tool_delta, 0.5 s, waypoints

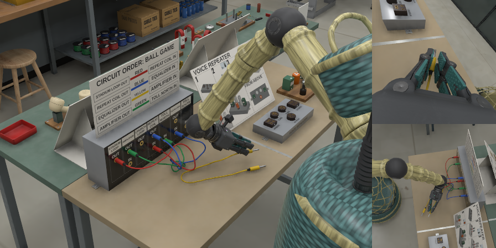R 217 1069 1475, 77 58 26, 32 0 -95, 13. Camera 1139, 0 55 84, 100 0 0

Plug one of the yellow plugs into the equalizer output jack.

R531489457532500477487
